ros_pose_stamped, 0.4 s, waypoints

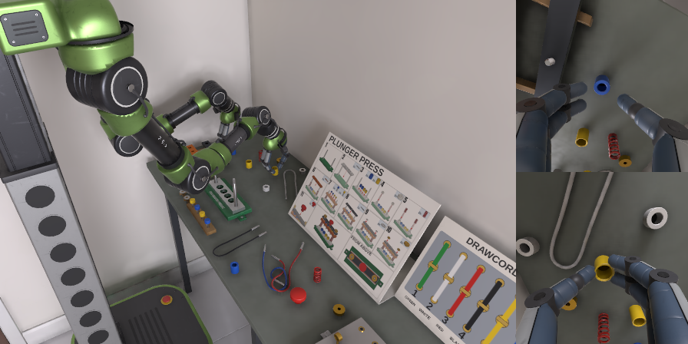R 622 15 823, 0 0 -100, -100 2 0, 14, tips 0 -15 145, 12 16 146, -12 16 146. L 564 246 844, 0 0 -100, 96 29 0, 36, tips 0 27 146, 12 -26 147, -12 -26 147. Base. Camera -43 -1072 1679, 39 72 -57, 87 -50 -4
right_pose: {position: {x: 0.6217, y: 0.0147, z: 0.8230}, orientation: {x: -0.701, y: 0.713, z: 0.001, w: 0.002}}
right_gripper: {position: 0.0142}
right_thumb: {thumb_x: 0.0000, thumb_y: -0.0155, thumb_z: 0.1447}
right_index: {index_x: 0.0115, index_y: 0.0158, index_z: 0.1464}
right_middle: {middle_x: -0.0115, middle_y: 0.0159, middle_z: 0.1464}
left_pose: {position: {x: 0.5643, y: 0.2460, z: 0.8436}, orientation: {x: -0.596, y: -0.803, z: 0.002, w: 0.001}}
left_gripper: {position: 0.0358}
left_thumb: {thumb_x: 0.0000, thumb_y: 0.0272, thumb_z: 0.1455}
left_index: {index_x: 0.0115, index_y: -0.0256, index_z: 0.1466}
left_middle: {middle_x: -0.0115, middle_y: -0.0256, middle_z: 0.1466}
base: {forward: 0.0000, left: 0.0000, turn_left: 0.000}

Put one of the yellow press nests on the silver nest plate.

right_pose: {position: {x: 0.5269, y: -0.0133, z: 0.8460}, orientation: {x: -0.704, y: 0.710, z: 0.001, w: 0.001}}
right_gripper: {position: 0.0003}
right_thumb: {thumb_x: 0.0000, thumb_y: -0.0105, thumb_z: 0.1427}
right_index: {index_x: 0.0115, index_y: 0.0107, index_z: 0.1444}
right_middle: {middle_x: -0.0115, middle_y: 0.0099, middle_z: 0.1444}
left_pose: {position: {x: 0.5640, y: 0.2459, z: 0.8439}, orientation: {x: -0.596, y: -0.803, z: 0.002, w: 0.001}}
left_gripper: {position: 0.0361}
left_thumb: {thumb_x: 0.0000, thumb_y: 0.0276, thumb_z: 0.1452}
left_index: {index_x: 0.0115, index_y: -0.0257, index_z: 0.1466}
left_middle: {middle_x: -0.0115, middle_y: -0.0257, middle_z: 0.1466}
base: {forward: 0.0001, left: 0.0000, turn_left: 0.000}
